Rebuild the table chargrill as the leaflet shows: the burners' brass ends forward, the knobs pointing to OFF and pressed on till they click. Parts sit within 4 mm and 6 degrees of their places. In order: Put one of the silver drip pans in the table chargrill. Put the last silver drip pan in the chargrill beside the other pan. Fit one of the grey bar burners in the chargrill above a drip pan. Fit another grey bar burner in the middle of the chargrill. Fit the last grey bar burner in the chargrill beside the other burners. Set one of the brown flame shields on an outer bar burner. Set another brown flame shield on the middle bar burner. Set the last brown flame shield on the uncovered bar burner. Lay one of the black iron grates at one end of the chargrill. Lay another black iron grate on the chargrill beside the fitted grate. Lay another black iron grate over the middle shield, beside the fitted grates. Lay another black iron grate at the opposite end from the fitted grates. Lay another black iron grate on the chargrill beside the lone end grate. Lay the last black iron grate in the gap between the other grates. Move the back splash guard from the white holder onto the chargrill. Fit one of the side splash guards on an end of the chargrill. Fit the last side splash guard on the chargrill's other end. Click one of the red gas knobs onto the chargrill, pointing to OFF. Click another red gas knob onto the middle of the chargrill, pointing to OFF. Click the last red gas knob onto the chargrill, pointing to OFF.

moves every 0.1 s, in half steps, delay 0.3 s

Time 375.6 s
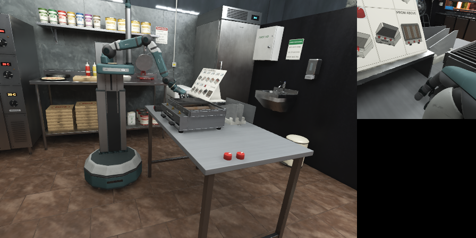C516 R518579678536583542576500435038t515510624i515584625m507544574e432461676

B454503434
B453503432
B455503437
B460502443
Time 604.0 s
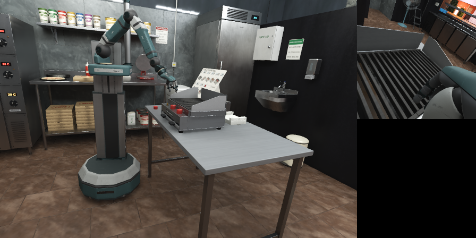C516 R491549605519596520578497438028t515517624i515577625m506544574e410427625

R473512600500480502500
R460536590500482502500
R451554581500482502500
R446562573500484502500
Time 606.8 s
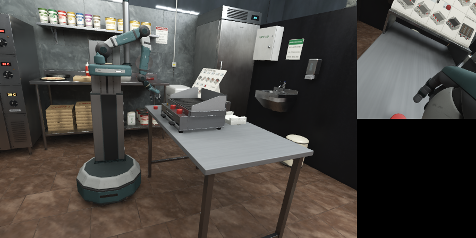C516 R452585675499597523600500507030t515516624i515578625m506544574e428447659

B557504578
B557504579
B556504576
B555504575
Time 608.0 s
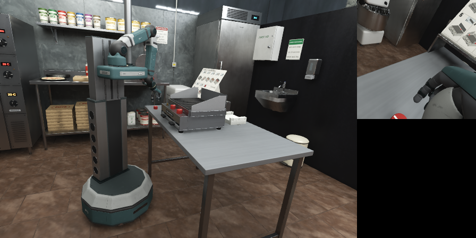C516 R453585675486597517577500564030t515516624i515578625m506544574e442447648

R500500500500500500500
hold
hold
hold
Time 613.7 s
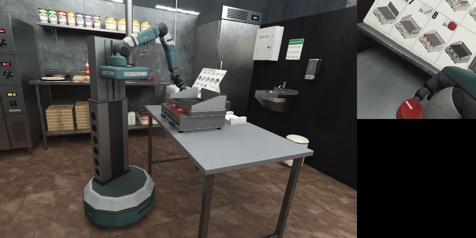C516 R514576675492597522594500535018t517524624i518568625m506545562e464446628

R459500469
R454500465
R459500471
R470500479
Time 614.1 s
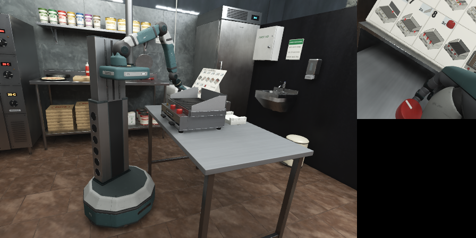C516 R510577671492597522594500535018t519523624i518568625m506545562e464444628

R485500490
hold
R500500500
hold
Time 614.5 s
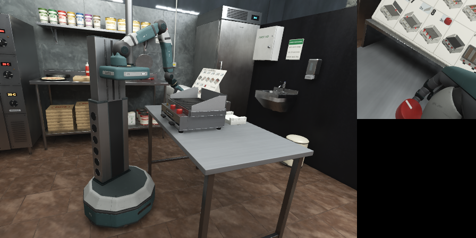C516 R502577665492597522594500535018t519523624i518568625m506545562e463441627

hold
B496500495
B489500487
B481500477
R498498500 B473501468
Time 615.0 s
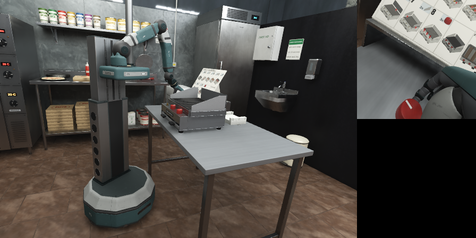C516 R502577665492597522594500535018t519523624i518568625m506545562e462441626

B466501458
B459502451
B453502444
R498500500t501530490 B448503438
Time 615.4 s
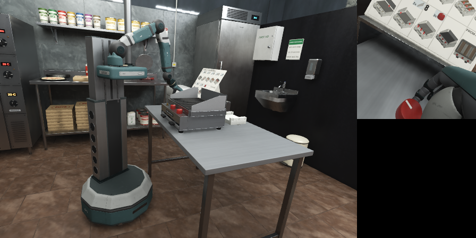C516 R501577662494597522596500527018t519523624i518568625m506545562e459441626

B444504431
R500500498 B439504426
B436504425
B435505421
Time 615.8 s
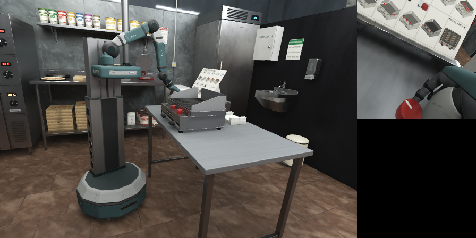C516 R496577655498597523600500510018t518523624i518568625m506545562e448441628

B433505418
B433505419
R500500500 B434505421
B436505422
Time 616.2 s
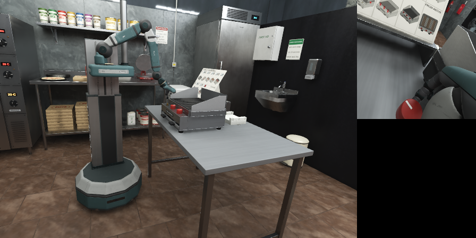C516 R487577647503597523599500486018t518524624i518568625m506545562e435441632

B439505427
B443504431
B447504437
B452503443
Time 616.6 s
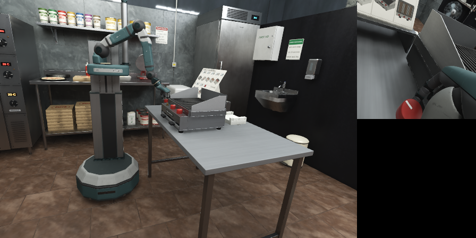C516 R476577642509597521593500463018t518524624i518568625m506545562e422441639

B457503450
R500500500 B464502458
B472502468
R502500500 B480501477
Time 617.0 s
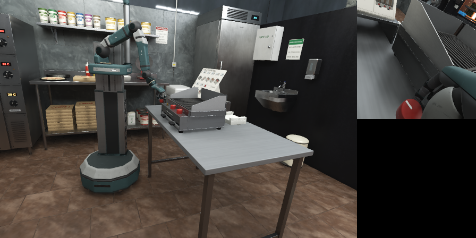C516 R468577640513597519584500446018t518524624i518568625m506545562e414441648

B488501486
hold
hold
hold
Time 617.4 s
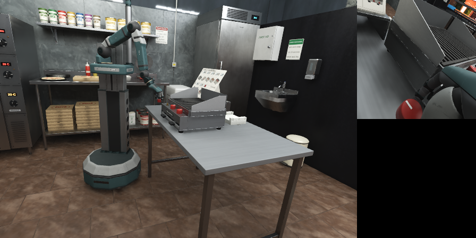C516 R464577641514597518579500439018t518524624i518568625m506545562e410441654

hold
hold
hold
hold
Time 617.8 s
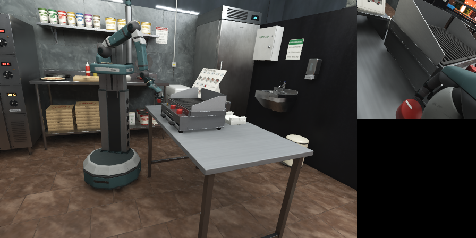C516 R464577640514597518579500438018t518524624i518568625m506545562e410441654

hold
hold
R506486481500504502500 B500500500
R513470459500506502500
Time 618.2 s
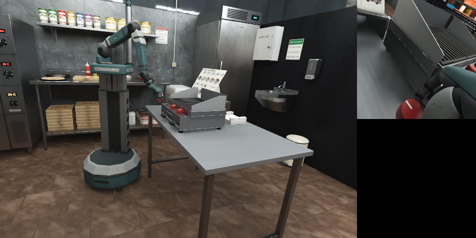C516 R463577640514597518579500438018t518524624i518568625m506545562e409441654

R517456439500510504500
R520448426502512504500
R527444416501512506500
R530446409501512506500
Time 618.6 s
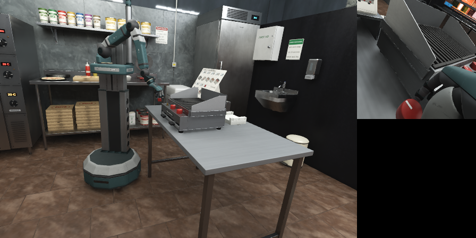C516 R465573634514597518577501436018t518524624i518568625m506545562e408439653

R538458406502510504500
R546474406500510504500
R547496417500508502500
R542516428500506502500
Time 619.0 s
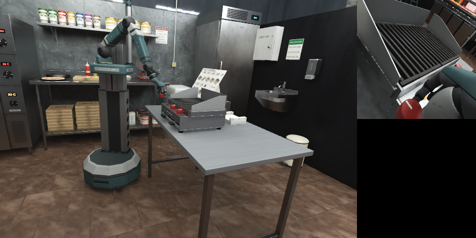C516 R472561616511598518570505429018t518524624i518568625m506545562e402435648

R527528457
R510532481
R501522494
R498508498
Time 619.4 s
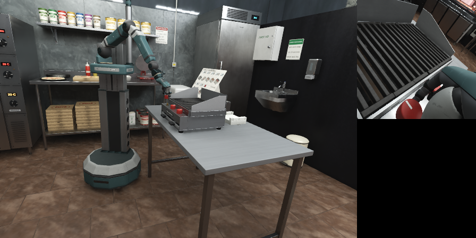C516 R482562600510598518567507426018t518524624i518568625m506545562e404442642

hold
hold
R500506500498498500500
R500514498498496502500
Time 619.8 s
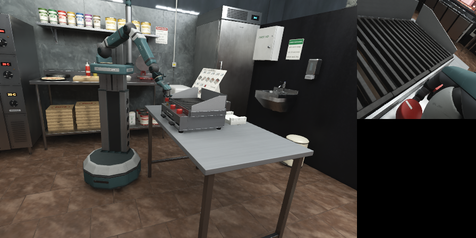C516 R482566599510598518566507426018t518524624i518568625m506545562e406447640

R500516498
R500516500500498502500
R500514500
R500512500
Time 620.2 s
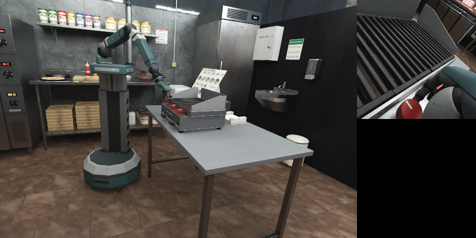C516 R482567598509598517568506427018t518524624i518568625m506545562e406448639

hold
hold
Rt503530489i501473490
hold
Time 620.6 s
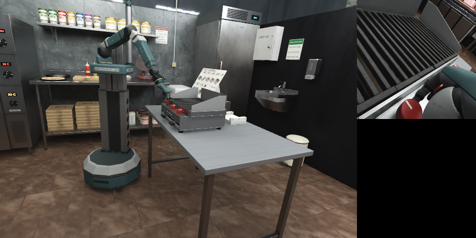C516 R482570599508598517568507427018t518523624i518568625m506545562e407450639

R498502500
R498510498
R498516498
R500516500t499529490
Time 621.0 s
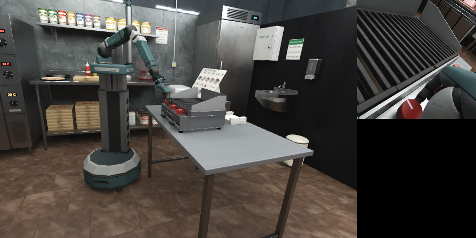C516 R482570599508598517568507427018t520524624i514568625m506545562e407450639

R500514500
R500518500
R500522500
R498526500t498530490i505474491
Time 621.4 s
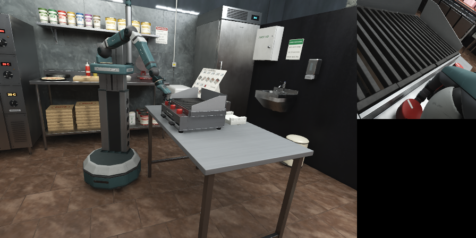C516 R482572599509598517568506427018t521524624i514568625m506545562e408452638

R498526500
hold
hold
hold
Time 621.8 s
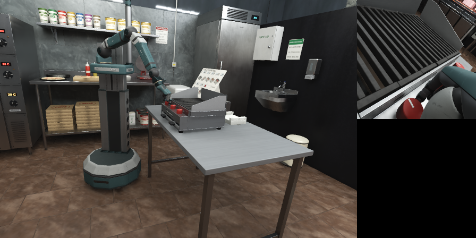C516 R482574598510598516568505427017t520524624i515567624m506545562e408453638

R500514502
R500506502
R500498502
R500492502
R500492502
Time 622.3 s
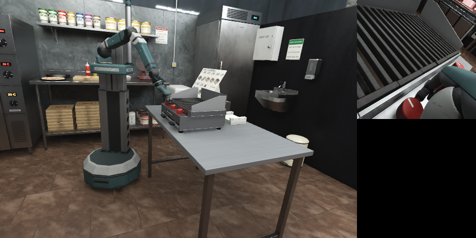C516 R482574598510598516568506427017t521524624i517567624m506545562e408453638

Rt498529490i503473490
hold
hold
R502496502
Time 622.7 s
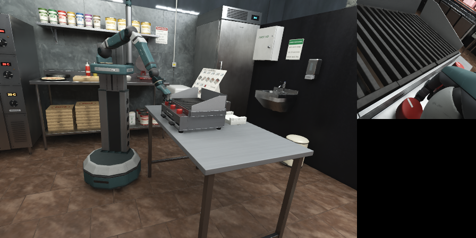C516 R482573598509598517568506427017t521524624i517568625m506545562e408452638

R502498502t498522493i502479493
Rt499508498i500493498
Rt500499500i500501500
Rt499497500i500503500
Rt500496500i501505501
Rt497496500i500507501m500499505
Rt495497500i499504500m500499506
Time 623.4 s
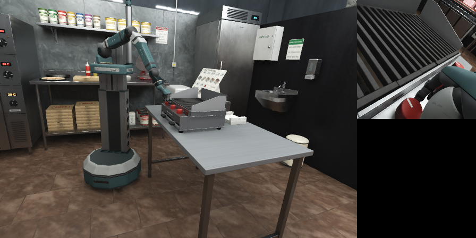C516 R482573598509598517568506427019t522522624i517568625m506545562e408453638

Rt495499500i498502500m500501507
Rt497501500m500500506
Rm500500505
Rt499501500m500499504
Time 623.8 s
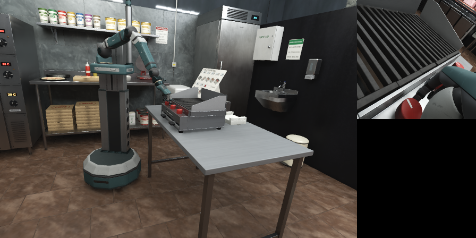C516 R482573598509598517568507427027t519517624i517575626m506544566e408452638

hold
hold
R502500502
R504500504t500505500i500494500
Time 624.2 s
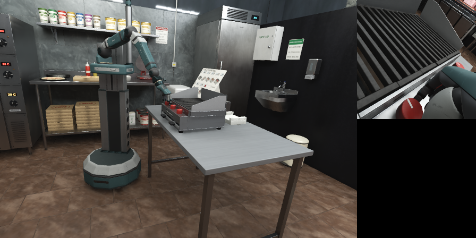C516 R482573598508598517568507427026t516518624i515575626m506544574e408452638

hold
Rt500505500i500494500
R500500500t500499500i500494500
Rt500506499i501492498m500500499
Rt501514497i502486496m500500497
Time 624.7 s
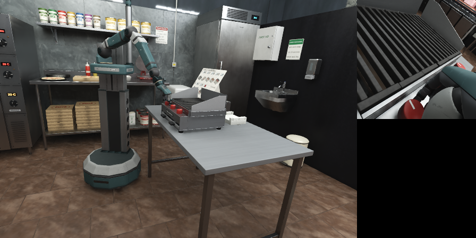C516 R483573599508598517568507427021t515521624i515571626m506543574e408453639

Rt502521495i503481494
Rm500500497
Rt501520495i502481494m500500497
Rm500500497
Rm500500497
hold
Rm500500497
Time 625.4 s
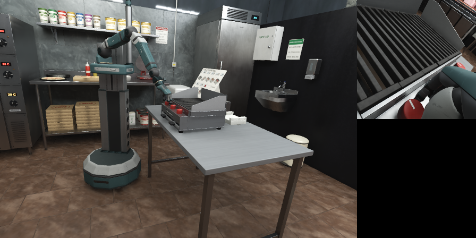C516 R483573599509598517568507427018t516523624i516568625m507544570e408453638

hold
Rm500500497
hold
R498498502
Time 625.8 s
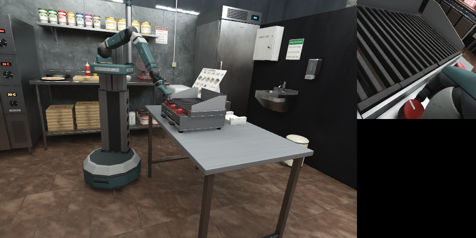C516 R483573599509598517568507427018t515523624i515568625m507544566e408453638

Rm500501499
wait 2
R500498502498494504500
R500498502495488506500
R502498502493484507500
